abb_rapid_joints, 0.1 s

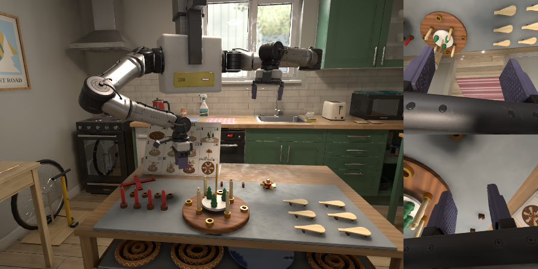R joints 67 35 -118 125 49 -70 10, 295 -131 1009, 0 0 -100, -100 -3 0, 44. L joints 88 55 -85 130 89 -87 30, 406 204 1287, 5 -10 -99, 70 71 -3, 90. Torso joints 590. Base. Camera 1216 -350 1360, -92 31 -23, 33 95 -1
T_ROB_R: MoveAbsJ [67.4,35.3,-118.0,124.7,49.0,-70.3,10.2], vmax, fine, tool0;
T_ROB_R: g_MoveTo 43.9;
T_ROB_L: MoveAbsJ [87.6,55.4,-85.0,129.7,89.5,-86.9,29.8], vmax, fine, tool0;
T_ROB_L: g_MoveTo 90.0;
Set_torso [590.3];
Set_base [0.0,0.0,0.0];

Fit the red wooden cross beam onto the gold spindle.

T_ROB_R: MoveAbsJ [63.7,42.0,-122.2,128.1,40.2,-68.5,10.0], vmax, fine, tool0;
